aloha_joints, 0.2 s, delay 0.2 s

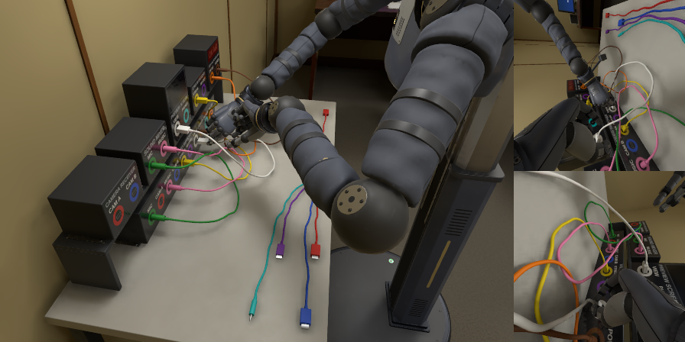R joints 45 35 -84 85 0 -16 5, 582 -80 51, 70 -5 -71, 15 99 8, 0, tips 14 37 123, 17 57 125, 7 45 62, -10 43 56, -22 42 51. L joints 32 52 -67 126 17 -36 -24, 463 92 180, 76 -1 -66, 0 100 -1, 18, tips 15 -24 124, 16 -70 126, 6 -44 74, -10 -40 66, -21 -39 59. Torso joints 800. Base. Camera 266 829 673, 15 -78 -61, -98 -18 0
[0.557, 0.913, -1.165, 2.191, 0.292, -0.625, -0.414, 0.18, 0.015, -0.024, 0.124, 0.016, -0.070, 0.126, 0.006, -0.044, 0.074, -0.010, -0.040, 0.066, -0.021, -0.039, 0.059, 0.777, 0.616, -1.467, 1.488, 0.000, -0.282, 0.091, 0.00, 0.014, 0.037, 0.123, 0.017, 0.057, 0.125, 0.007, 0.045, 0.062, -0.010, 0.043, 0.056, -0.022, 0.042, 0.051, 0.800, 0.000, 0.000, 0.000]

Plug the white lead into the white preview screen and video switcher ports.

[0.563, 0.910, -1.168, 2.184, 0.299, -0.623, -0.417, 0.18, 0.015, -0.024, 0.124, 0.015, -0.070, 0.126, 0.006, -0.044, 0.074, -0.010, -0.040, 0.066, -0.021, -0.039, 0.059, 0.844, 0.623, -1.537, 1.404, 0.047, -0.107, 0.081, 0.00, 0.016, 0.048, 0.119, 0.018, 0.046, 0.121, 0.007, 0.045, 0.062, -0.011, 0.043, 0.056, -0.022, 0.041, 0.052, 0.800, 0.000, 0.000, 0.000]
